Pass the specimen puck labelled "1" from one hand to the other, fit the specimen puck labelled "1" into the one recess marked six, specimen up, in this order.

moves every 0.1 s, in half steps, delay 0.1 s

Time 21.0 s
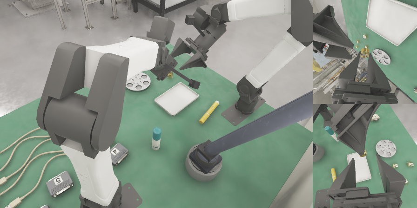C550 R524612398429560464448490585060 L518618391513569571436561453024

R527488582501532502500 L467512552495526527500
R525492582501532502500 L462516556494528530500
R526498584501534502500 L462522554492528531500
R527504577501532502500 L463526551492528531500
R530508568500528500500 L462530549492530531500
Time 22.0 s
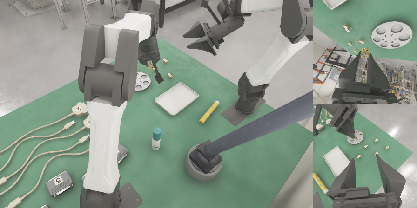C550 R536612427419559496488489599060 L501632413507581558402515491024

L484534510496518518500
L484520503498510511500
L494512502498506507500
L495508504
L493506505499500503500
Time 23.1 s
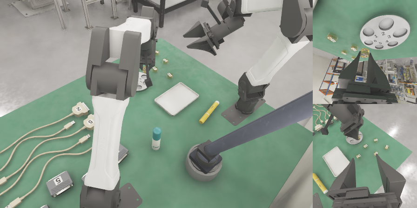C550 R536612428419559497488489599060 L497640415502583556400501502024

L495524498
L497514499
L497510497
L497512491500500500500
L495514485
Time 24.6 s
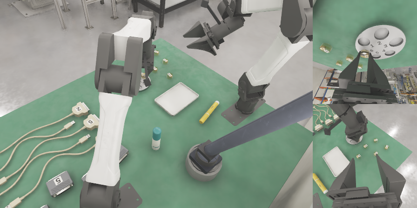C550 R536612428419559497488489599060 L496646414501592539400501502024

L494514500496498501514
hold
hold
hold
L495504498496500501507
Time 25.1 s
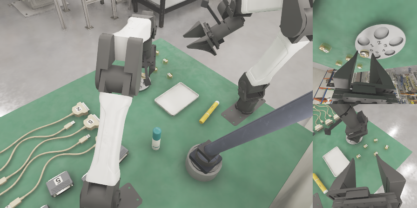C550 R536612428419559497488489599060 L496646414501592538400501501038

L497486497498500501500
L497462497502498499500
L494444496506498500500
L494420496511498500500
L494402496515498499500
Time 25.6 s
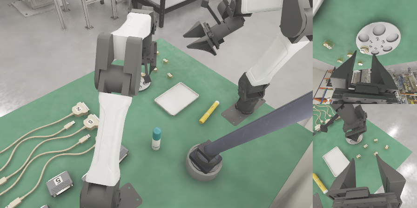C550 R536612428419559497488489599060 L496638413501592540400500501045

L496402495516500498500
L498420494513500500500
L501448496509498501500
L501474496
hold
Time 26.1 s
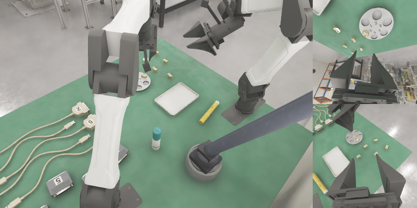C550 R536612428419559497488489599060 L496623412501588548400501501045

hold
hold
L501492497
hold
hold
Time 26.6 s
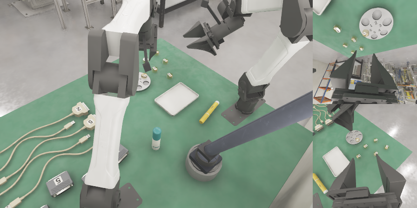C550 R536612428419559497488489599060 L496623412501588547400501501045

hold
hold
hold
hold
hold
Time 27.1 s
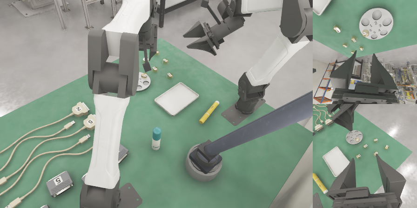C550 R536612428419559497488489599060 L496623412501588547400501501045

done
